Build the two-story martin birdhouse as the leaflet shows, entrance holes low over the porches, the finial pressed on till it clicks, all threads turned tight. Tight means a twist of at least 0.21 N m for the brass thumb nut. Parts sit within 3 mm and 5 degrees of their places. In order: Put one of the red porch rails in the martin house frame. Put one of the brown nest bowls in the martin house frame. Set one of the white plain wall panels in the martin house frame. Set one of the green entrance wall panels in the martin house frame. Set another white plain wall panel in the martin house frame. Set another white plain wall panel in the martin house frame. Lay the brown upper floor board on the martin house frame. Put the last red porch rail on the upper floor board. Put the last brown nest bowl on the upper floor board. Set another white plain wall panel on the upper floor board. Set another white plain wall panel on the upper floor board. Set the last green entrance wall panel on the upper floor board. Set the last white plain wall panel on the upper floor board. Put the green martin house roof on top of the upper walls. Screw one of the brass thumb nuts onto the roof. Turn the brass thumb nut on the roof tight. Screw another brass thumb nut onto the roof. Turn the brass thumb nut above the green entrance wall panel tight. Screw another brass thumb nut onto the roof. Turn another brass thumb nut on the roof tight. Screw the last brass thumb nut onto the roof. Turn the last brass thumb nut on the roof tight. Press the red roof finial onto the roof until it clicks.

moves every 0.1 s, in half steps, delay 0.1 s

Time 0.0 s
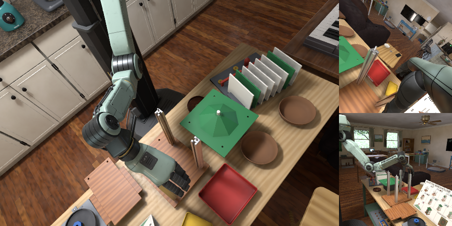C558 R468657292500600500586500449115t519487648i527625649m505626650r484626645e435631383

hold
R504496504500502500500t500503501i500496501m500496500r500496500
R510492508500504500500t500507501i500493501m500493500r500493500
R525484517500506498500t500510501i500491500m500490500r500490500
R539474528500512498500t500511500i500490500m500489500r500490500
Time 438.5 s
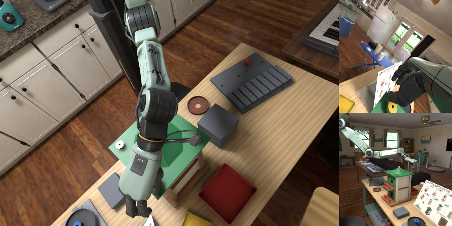C558 R458639270489597477456475414032t521532648i530584650m508583650r487548579e459598396

R481500523t499497500
R491504530t500496500
R502504534
R515506533t500493501
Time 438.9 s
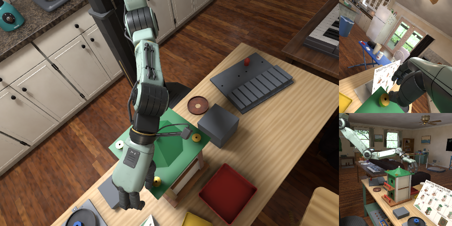C558 R455639276489597477456474414030t519535648i530584650m508583650r487548579e457603402

R527506529t500491502
R535504514t502490502
R538502500t504493501
R533502487t505497500
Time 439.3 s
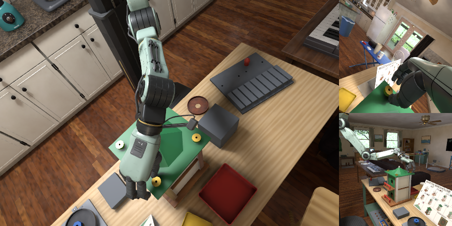C558 R460640280489597477456474414039t515525649i530584650m508583650r487548579e458605405

R525500475t506500500
R513502467t506503500
R498502464t504505500
R485500467t502507500
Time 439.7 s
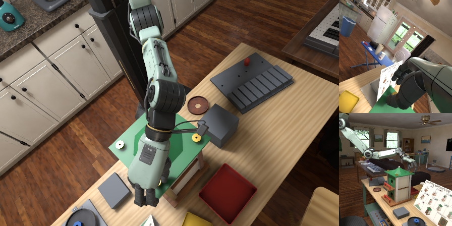C558 R464640274489597477456475414041t522523649i530584650m508583650r487548579e461600399

R475498475t500506499
R469496487t497505499
R468496499t496503499
R471498513t494502500
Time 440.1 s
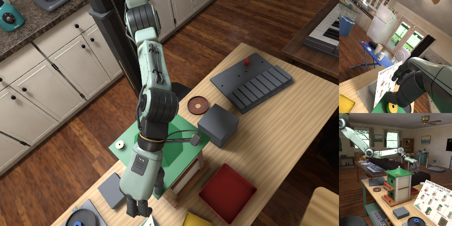C558 R459639270489597477456475414034t524531648i530584650m508583650r487548579e459598396

R477502525t494500500
R489504531t496498500
R504504534
R515504531t499495501
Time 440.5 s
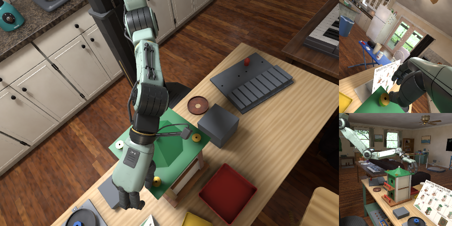C558 R455639276489597477456474414030t517534647i530584650m508583650r487548579e457603402

R525504527t500493501
R533502515t502491502
R536500502t504493501
R533500487t506496501
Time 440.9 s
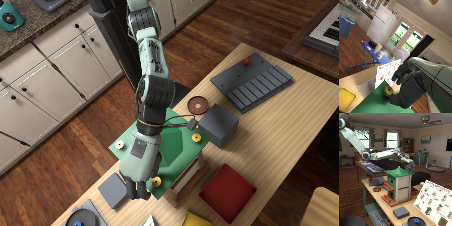C558 R461640280489597477456474414039t515525649i530584650m508583650r487548579e459605405

R525500475t506500500
R513502467t505503500
R498502464t505505500
R484500465t504508500
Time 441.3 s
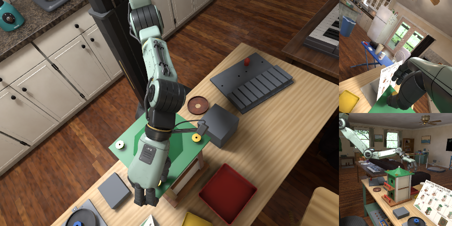C558 R465640274489597477456475414043t521521649i530584650m508583650r487548579e461600399

R475498471t501509499
R467496483t498508499
R466496500t497505499
R473498513t496502500
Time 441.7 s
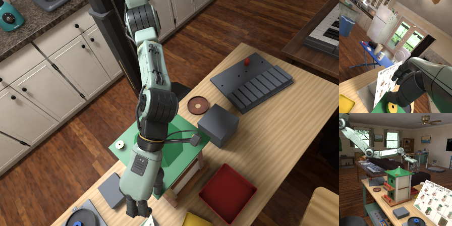C558 R458639270489597477456475414034t523531649i530584650m508583650r487548579e459598396

R479500523t497500500
R491504530t497497500
R503504532t498496500
R515506531t498494501
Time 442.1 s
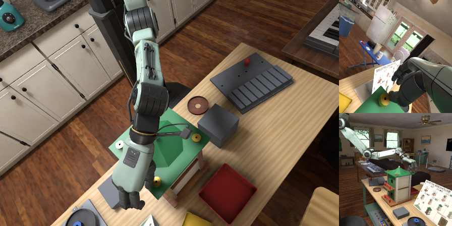C558 R455639276489597477456474414029t519535647i530584650m508583650r487548579e457603402

R525504527t500492501
R535502516t501490502
R538502502t504492501
R533502487t506496501
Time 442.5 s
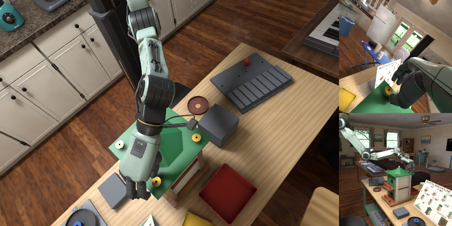C558 R461640280489597477456474414040t515525649i530584650m508583650r487548579e459605405

R525500475
R511500467t505502500
R498502464t504505500
R485500467t502506500
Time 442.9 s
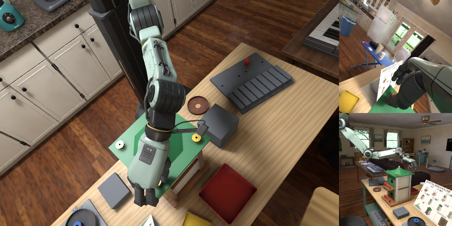C558 R464640275489597477456475414043t522522649i530584650m508583650r487548579e461601401

R475498473t500507499
R469496485t497507499
R466496500
R469498513t495502500
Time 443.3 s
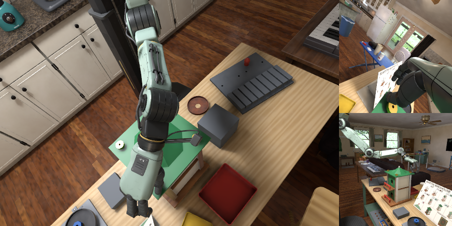C558 R460639270489597477456475414035t523530649i530584650m508583650r487548579e460597396

R479502523t496500500
R491504530
R504504534t498497500
R515504531
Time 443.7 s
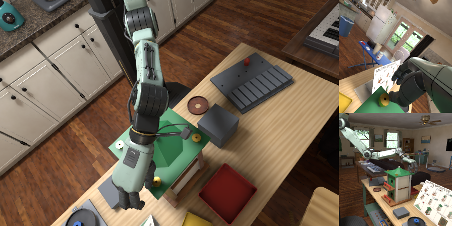C558 R456640276489597477456474414031t518533648i530584650m508583650r487548579e457603402

R525502525t501494501
R535502516t503493501
R536500508t505494501
R520500509t506497501
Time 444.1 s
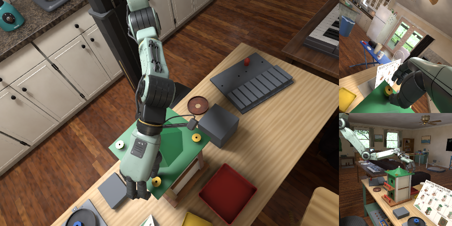C558 R461640281489597477456474414039t517526649i530584650m508583650r487548579e459605405

R501500514t505500501
R495500512t501502500
Rt499502500
hold
